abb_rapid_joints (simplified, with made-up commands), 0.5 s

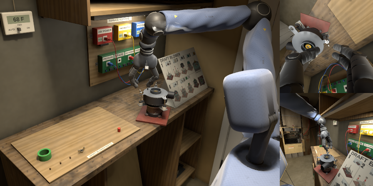R joints 158 32 -130 112 -80 35 111, 668 -270 197, 22 -17 -96, 75 66 5, 40, tips 0 -32 177, 15 31 178, -15 30 178. Torso joints 359. Base. Camera -30 583 654, 58 -70 -42, -76 -65 4
MoveAbsJ [158.1,32.4,-130.0,111.7,-80.2,35.0,111.4], v10, fine, tool0;
g_MoveTo 39.7;
Set_thumb [0.0,-31.8,176.7];
Set_index [15.2,30.7,177.8];
Set_middle [-15.2,29.9,178.0];
Set_torso [358.8];
Set_base [0.0,0.0,0.0];

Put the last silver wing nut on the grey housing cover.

MoveAbsJ [152.7,24.3,-123.0,109.6,-75.6,41.8,111.1], v300, fine, tool0;
g_MoveTo 39.6;
Set_thumb [0.0,-31.0,176.0];
Set_index [15.2,30.8,177.8];
Set_middle [-15.2,29.5,178.5];
Set_base [-0.1,-0.1,0.0];
